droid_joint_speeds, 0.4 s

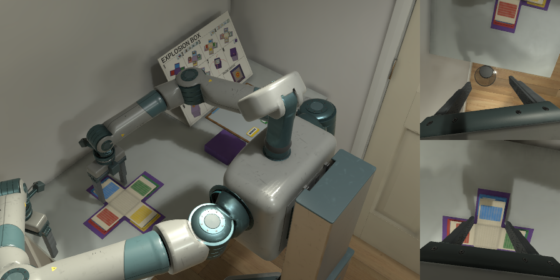R joints 83 -3 -98 74 -95 80 77, 599 138 32, 0 0 -100, 1 -100 0, 92. L joints 103 68 -112 103 -87 80 -35, 555 467 119, -1 0 -100, -94 -35 0, 110. Torso joints 695. Base. Camera -356 746 1431, 44 -52 -73, -77 -64 0

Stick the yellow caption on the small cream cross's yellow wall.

[0.16, 0.43, -0.01, 0.66, 0.06, 0.03, -0.72, 0.50, 0.00, 0.00, 0.00, 0.00, 0.00, 0.00, 0.00, 0.14, 0.000, 0.000, 0.000, 0.000]
